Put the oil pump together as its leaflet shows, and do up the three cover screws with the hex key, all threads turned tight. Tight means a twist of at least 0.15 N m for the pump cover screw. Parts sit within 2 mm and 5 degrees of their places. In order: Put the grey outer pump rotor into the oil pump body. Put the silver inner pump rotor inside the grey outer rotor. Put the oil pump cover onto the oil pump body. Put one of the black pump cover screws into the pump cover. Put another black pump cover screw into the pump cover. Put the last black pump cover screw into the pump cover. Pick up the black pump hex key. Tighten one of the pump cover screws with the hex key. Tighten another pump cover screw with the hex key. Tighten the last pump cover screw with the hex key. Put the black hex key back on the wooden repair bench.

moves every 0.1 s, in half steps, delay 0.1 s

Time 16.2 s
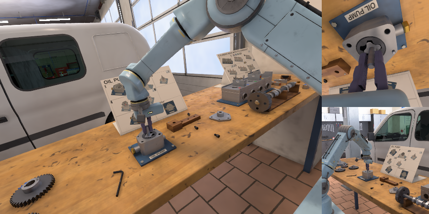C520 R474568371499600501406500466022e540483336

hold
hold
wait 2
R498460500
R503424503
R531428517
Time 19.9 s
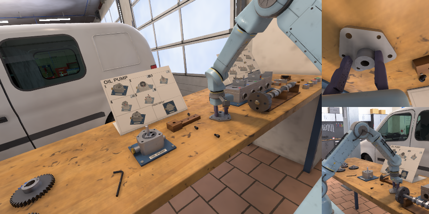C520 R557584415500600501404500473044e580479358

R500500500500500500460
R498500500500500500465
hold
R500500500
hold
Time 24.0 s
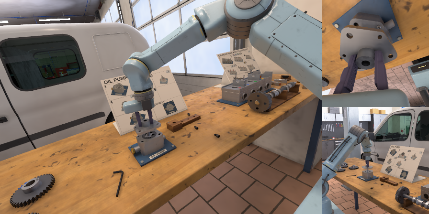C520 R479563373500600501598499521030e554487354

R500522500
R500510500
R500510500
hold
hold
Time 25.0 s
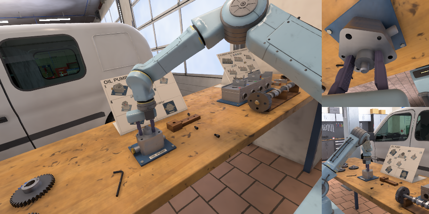C520 R480569373500600501598500521038e554488356

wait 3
R502460500
R505424505
R523426527500502500500
R539456554498504500487
R555486576498508500500
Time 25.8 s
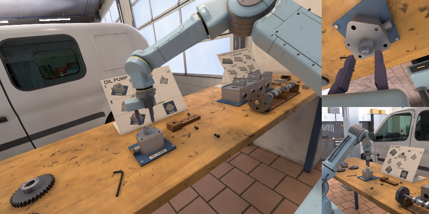C520 R483556377500600501598500521038e559483354

R560504581500508500500
R563518585500508500500e541512536
R563524585500508500500e539516539
R560528583500508500500e533518536
R562530583500508500500e532522534
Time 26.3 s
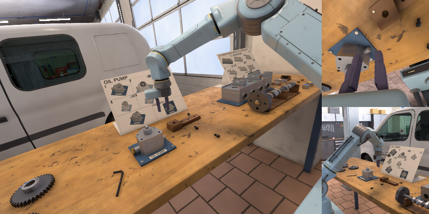C520 R500559399500600501599500513025e570486362

R562534583500508500500e529528535
R562536583500508500500e529530537
R558538580500508500500e525532536
R558542580500506500500e525538536
R559548578500506500500e522544538
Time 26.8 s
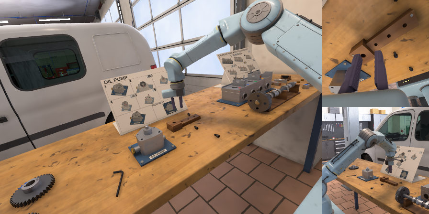C520 R516569421500600500600500506025e577495372

R556550574502506500500e521544535
R541548556502506500500e514540530
R526544539
R512526519500502500500
hold
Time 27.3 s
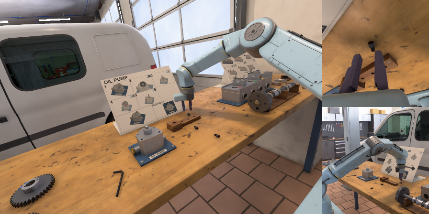C520 R528581436500600500600500501025e580505379

hold
R500500498
R500504500
R498514500
R496524499
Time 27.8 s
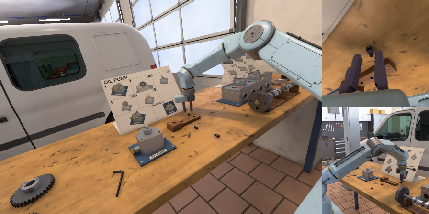C520 R528582436500600501600500501025e580505380

R496526499
R496520501
R496510501
R498502500
hold
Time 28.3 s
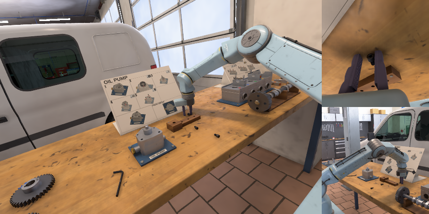C520 R527587436500600501600500501025e579508381

R500500500500500498475
hold
hold
hold
hold
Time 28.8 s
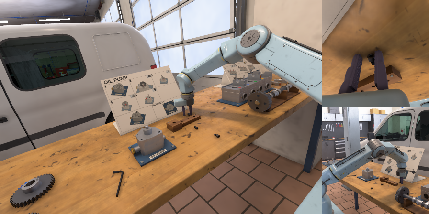C520 R527587436501600501600499501022e579508381

hold
hold
hold
hold
hold
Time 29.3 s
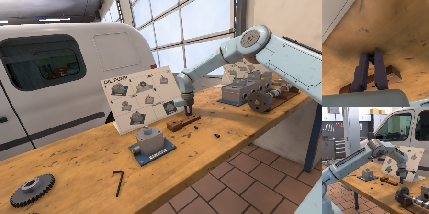C520 R527587436501600501600499501012e579508381

R484472478513502497500
R469446456528504494500
R456436439537504492500
R451446436541506491500
R446450429545508491500
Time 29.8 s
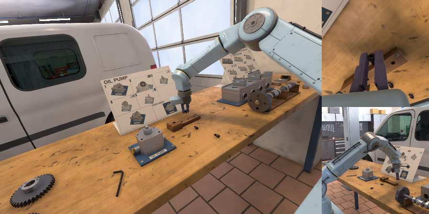C520 R520577427506598521600495497012e572490367

R445452424547508492500e441438413
R444456426547508492500
R444458426547508492500
R445458424547506492500
R445462424547506492500
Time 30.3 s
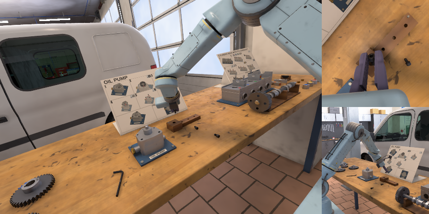C520 R505564407515579559599491487012e555478344

R441464422549506492500
R442468420551506493500
R440472417552506495500
R440476417550504495500e421532430
R440484417551504493500e417544429
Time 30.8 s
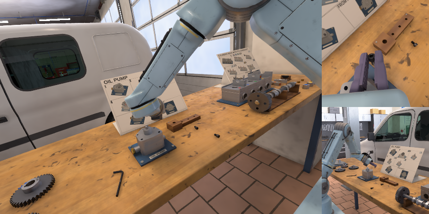C520 R489555386522544587597494478012e535481323

R440494417550504495500
R442514420548502494500
R450532428544502495500
R466548452529502496500
R485548476515502497500
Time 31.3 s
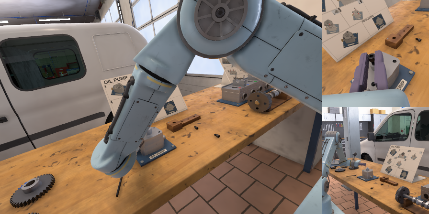C520 R474558365525503597597500475012e514499304

R497530495
hold
hold
hold
R500506500498500500500
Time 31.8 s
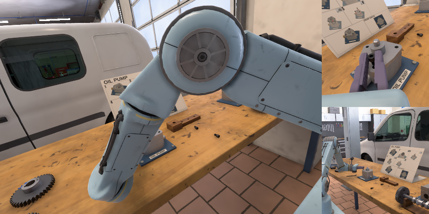C520 R473563363526499597597500474012e512502303

R498508500496500499500
R498512500
R500512500
R500512500
R500510500
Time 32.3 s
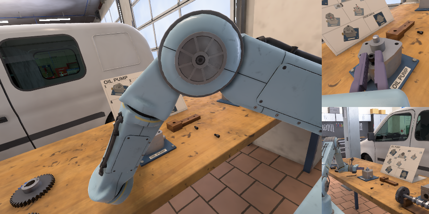C520 R472566363526500597597499474012e511504303

hold
hold
R500500500
hold
R500500500500500500510
R502500500500500500507
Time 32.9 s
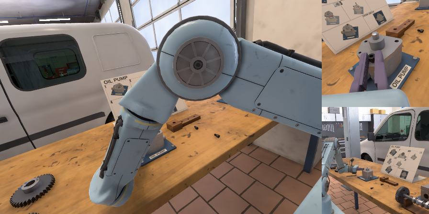C520 R472567363526500597597499474012e510504303

hold
hold
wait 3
R502480498
R506460499499500504500e520468504
R519460508496500526500e533452526
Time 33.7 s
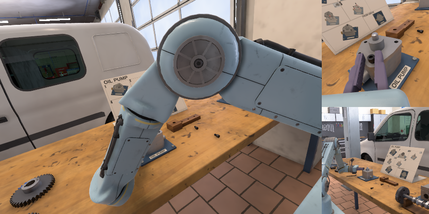C520 R473564363526500597597499474019e513501303

R530472521494500548500
R539486527491500561500
R541498527489504567506
R541504529489508569500
R539508527489510567500
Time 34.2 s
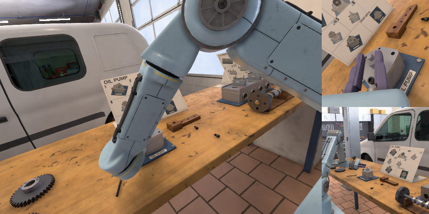C520 R482559369522519596586543471022e525488316

R541510527487512567500e557466557
R541510527488514565500e559470558
R541510527485518566500
R540512525486520564500
R542514525484522564500
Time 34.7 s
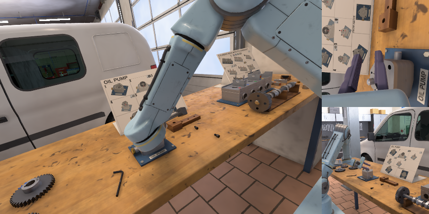C520 R493562376515542590540580456025e541480331

R542514525482524562500
R542514525482528562500
R540516525481530559500
R540518525479532559500e566490543
R540518525479534559500
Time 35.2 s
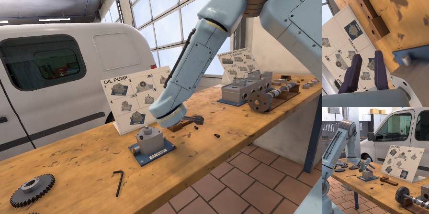C520 R504566383506561579479578441025e558475341

R540518525478534555500
R540518525476536552500
R542522525474540552500
R538522525473540549500
R540526525471542547500
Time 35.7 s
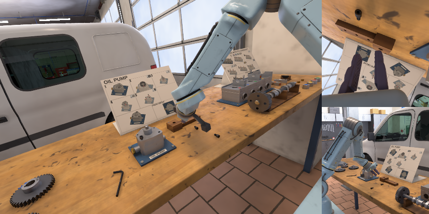C520 R515572389495577564428541445025e576474351

R540530525472542545500e570518544
R533534519475538538500e560524546
R527536516479530528500
R514524509488516516500
hold
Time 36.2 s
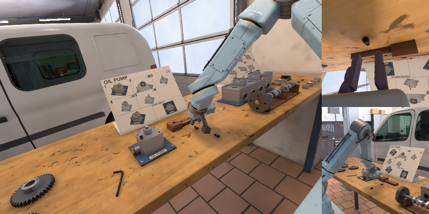C520 R524580395485586549405501469025e589479361

hold
R500500498500500500500
hold
R500500500
hold
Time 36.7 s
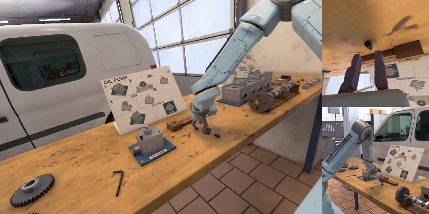C520 R524581395485586548405500470025e589479361

hold
R500514500
R502526500
R504528501
R506520501
R504510501
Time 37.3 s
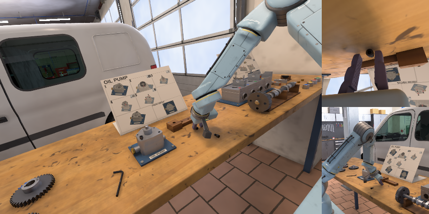C520 R525586395485586548405500469025e588483364

hold
R500500500
R500500500500500500475
hold
hold
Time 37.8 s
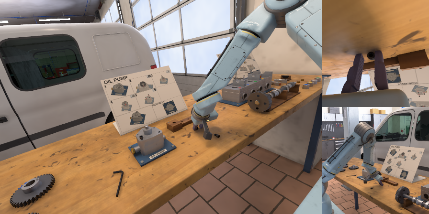C520 R525586395485586548405500470013e588483364

hold
hold
hold
hold
hold
R479476495483508511500
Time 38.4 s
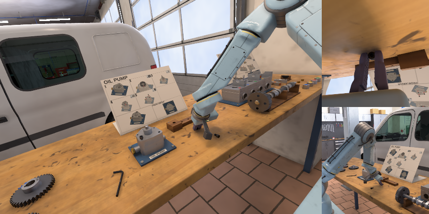C520 R525586395485586548405500470012e588483364

R455452490467516521500
R440446485455522527500e537514518
R430452483448526532500e538540541
R428460484444528531500e531558554
R428464482441528528500
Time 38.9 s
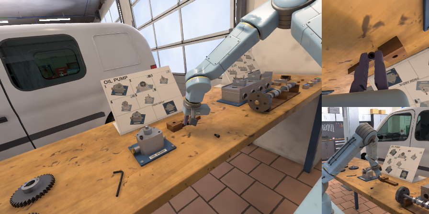C520 R511575392471594521404472493012e596489370

R428468482440526524500
R428470482440526522500
R428472482439526517500
R430472483437526515500e476580544
R430474483438524511500e469584540
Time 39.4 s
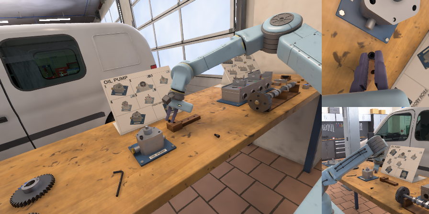C520 R492567387453586479415462536012e593508383

R432478483437522509500e462582533
R430482483433520508500
R434486485436518504500
R439498487444514502500
R451512489454510502500
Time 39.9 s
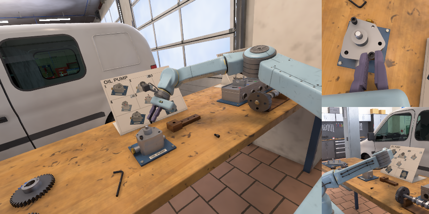C520 R474561383441560446427488567012e581528389

R473514494473506502500
hold
hold
hold
R500506500
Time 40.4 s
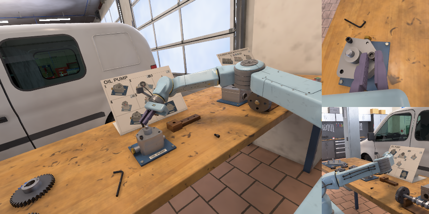C520 R469563382438550439429498571012e579534390

R498512498498500500500
R498516498
R500514500
R500514500
R500514500
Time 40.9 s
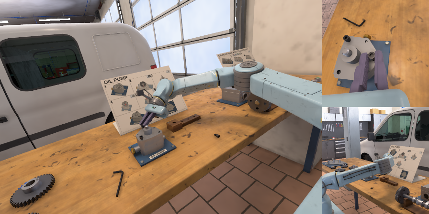C520 R469566382438550439429499571012e578536391

hold
hold
R500502500500500500510
R500502502500500500507
hold
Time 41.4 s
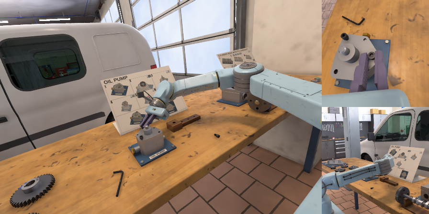C520 R469568382438550439429499571021e578536391

hold
hold
hold
hold
hold
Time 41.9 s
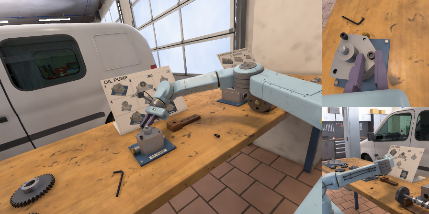C520 R469568382438550439429499571019e578536391

hold
R498478502e500492498
R502460500504500499500e503478497
R529460496522494501500
R559474492544486504506
R582490489556480504500
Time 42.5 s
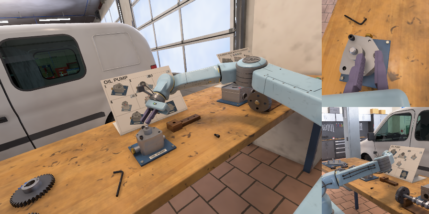C520 R475561381441559445426487566022e584526389

R587504488561476503500
R590512489564472500500e571424475
R593516488564470496500
R590520489559468492500
R590522489559466490500
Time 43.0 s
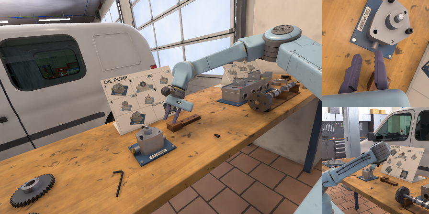C520 R499564378453584473413460527025e603505381

R590524489558464488500
R592526489556462486500e537426443
R590528489553462481500e527430440
R590530489552464479500e513426433
R592534489553462475500e499424428
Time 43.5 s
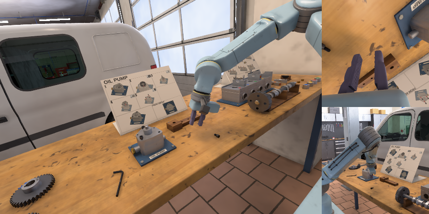C520 R524572375470595507407473476025e611485365

R588538491547464473500e484436433
R569542493538470478500e475456454
R546538494526480483500
R523524497512490490500
hold
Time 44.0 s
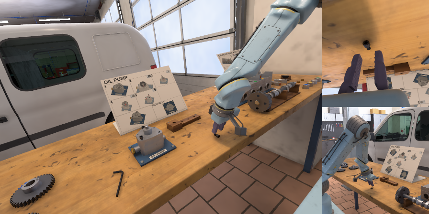C520 R540581373482594530414500449025e606475355

R502500500
hold
R500502500
R500514500
R502526500
R503528503
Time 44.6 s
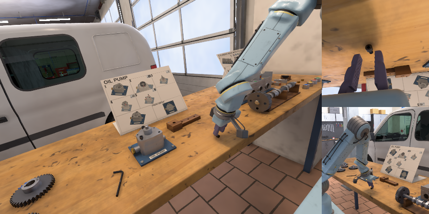C520 R541584373483594530414500450025e606477358

R505522503
hold
hold
R500500500
R500500500500500500475
hold
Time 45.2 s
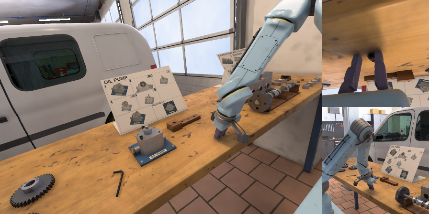C520 R541587373483594530414500450025e605479360

hold
hold
hold
hold
hold
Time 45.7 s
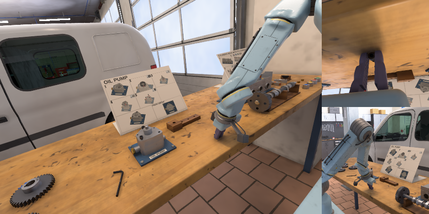C520 R541587373483594530414500450012e605479360

hold
R484482500487506501500e520512511
R466464499472512504500e539530527
R458458497464512506500e537538535
R444458496454516506500e522552548
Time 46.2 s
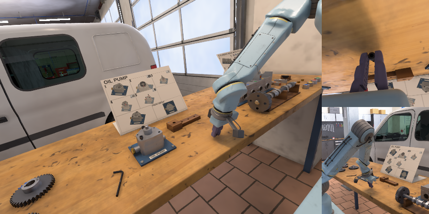C520 R537582373482597519411492455011e611483364

R428456494441522506500e503570562
R418460492434524504500e483584570
R418462492432522502500e465586566
R415464494431524499500e450588561
R417468494431522495500e438586552
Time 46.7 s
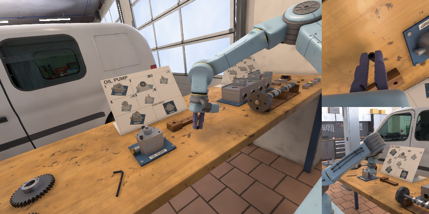C520 R517570372478592469405472485011e605504381

R415470494430522491500e427588545
R415472496429520489500
R419476497430516485500
R420484499432514483500
R429500499440510483500e420588511
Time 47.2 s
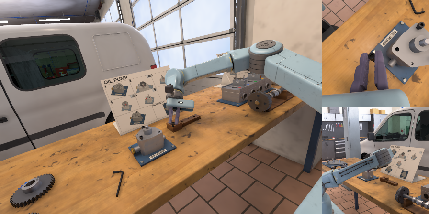C520 R495562371475559423403483518011e583526389

R443512500452506485500e433584506
R466514499471504492500e461552502
hold
hold
hold
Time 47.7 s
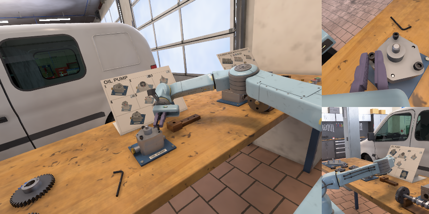C520 R485564371475536410403497526011e574537390

hold
hold
R498506500
R498512500498500498500
R500514500
R500512500
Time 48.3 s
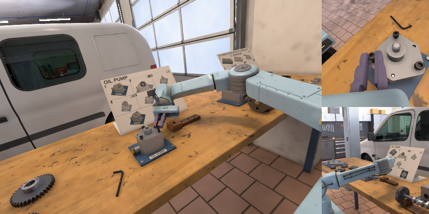C520 R485565370475536410403499526011e574538390

R500512500
R500512500
R500508500
hold
hold
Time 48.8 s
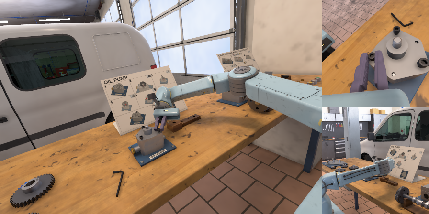C520 R485568370476535410403499526011e573539390

R498502500500500500510
R498502502500500500507
hold
hold
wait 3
R498480500
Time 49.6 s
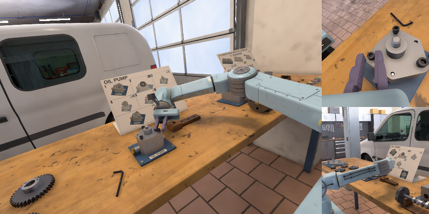C520 R485568371476535410403499526019e573539390

R495460497502500500500
R484450480508498500500
R472452461516494500500e473454482
R457472442525490499500e457454474
R446492431531488499500e442454467
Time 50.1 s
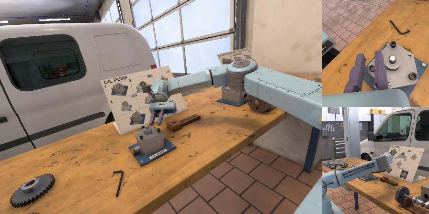C520 R480558365478543412403497523019e567529386

R442508426531488497500e437458462
R444516426531486497500e431466458
R446526429531486497500
R446532431529486496500
R447540431528486496500
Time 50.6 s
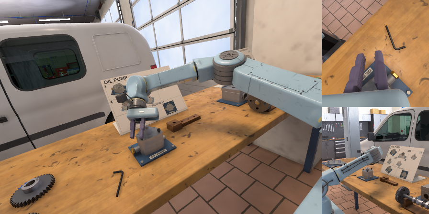C520 R465562346490567427400495509019e548520374

R451550436528486496500
R459560444524488495500e434514455
R465568453519488496500
R476564470513492499500
R489550485506496499500
